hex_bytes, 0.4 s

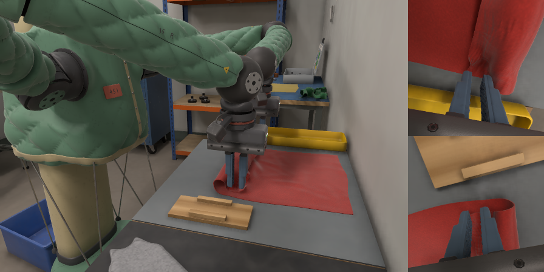R 61 298 546, 0 100 0, -95 0 32, 13. L 145 298 793, 0 100 0, -95 0 32, 13. Base. Camera 332, -1 34 94, 100 2 0

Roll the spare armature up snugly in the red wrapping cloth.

93788B56D800800800E1F99F8B3616800800800CF97FF7FE7FD
